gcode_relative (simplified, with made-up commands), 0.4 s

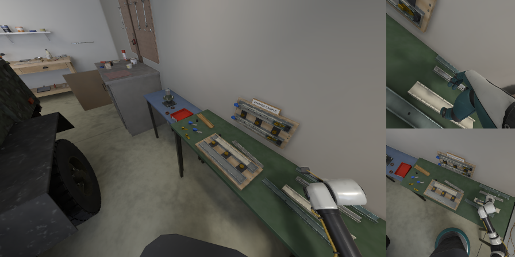R 435 -471 91, 0 0 -100, 75 -66 0, 53, tips 15 12 125, 24 81 125, 6 81 125, -10 40 66, -21 39 59. Base. Camera 70 9 698, 75 16 -64, 20 -98 -1

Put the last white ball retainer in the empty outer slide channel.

G91 G1 X0.4 Y0.6 Z0.1 A0.0 B0.0 C0.0 S52.7
M100 (base) -19.3 -14.3 -2.3
